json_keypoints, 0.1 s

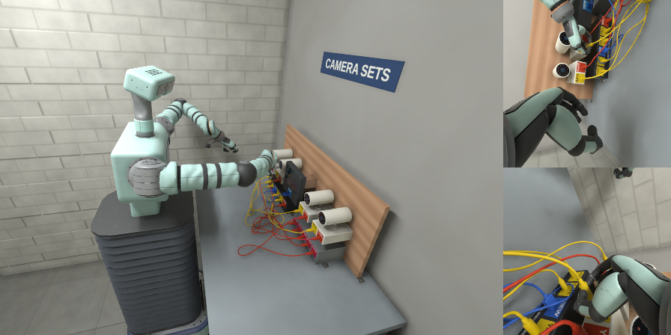R 585 105 122, 39 0 -92, 1 100 0, 3, tips 15 28 91, 15 47 91, 5 38 52. L 408 305 193, 20 44 -88, -91 42 0, 11, tips 14 -23 90, 14 -57 91, 6 -36 62. Base. Camera 175 -907 779, 25 84 -48, 96 -26 5
{"right": {"points": [538.1, 105.4, 232.8, 585.0, 94.2, 122.3, 585.1, 116.7, 122.4], "thumb": [15.2, 27.6, 91.0], "index": [15.4, 47.5, 91.5], "middle": [5.4, 38.1, 52.3]}, "left": {"points": [383.2, 252.4, 298.4, 393.5, 311.5, 193.3, 422.0, 298.4, 193.4], "thumb": [14.4, -22.5, 90.3], "index": [14.3, -56.8, 91.2], "middle": [5.6, -36.1, 62.0]}, "base": [0.0, 0.0, 0.000]}

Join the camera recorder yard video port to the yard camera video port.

{"right": {"points": [548.4, 106.3, 233.3, 593.5, 96.5, 122.1, 593.1, 116.5, 122.0], "thumb": [16.0, 34.9, 88.5], "index": [16.3, 40.5, 87.4]}, "left": {"points": [383.5, 252.2, 298.3, 393.6, 311.4, 193.2, 422.4, 298.2, 193.3], "thumb": [14.4, -21.8, 90.0], "index": [13.9, -56.7, 91.2], "middle": [5.6, -36.4, 61.7]}, "base": [0.0, 0.1, 0.000]}
